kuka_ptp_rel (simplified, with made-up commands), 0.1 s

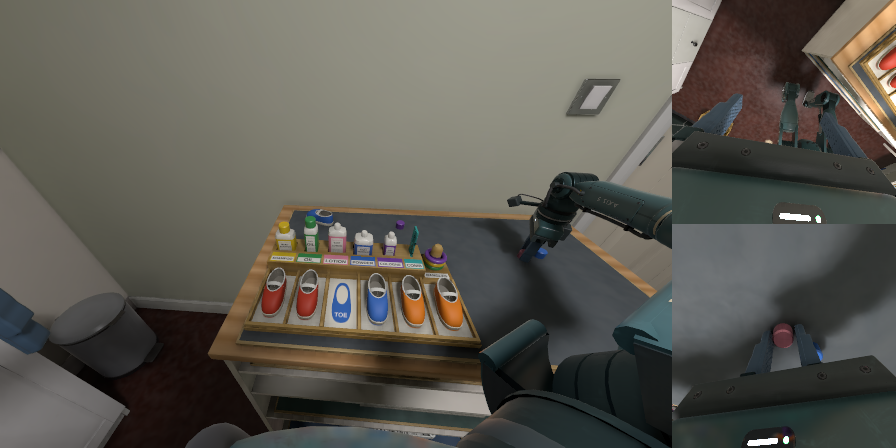R joints 110 92 -121 59 -84 79 -64, 301 -717 26, 2 0 -100, 51 -86 1, 31. L joints 119 61 -88 123 117 -105 66, 329 237 252, 0 0 -100, 0 -100 0, 110. Torso joints 328. Base. Camera 109 -37 462, 73 -35 -59, -43 -90 0

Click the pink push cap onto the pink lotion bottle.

R: GRIP(0.0)
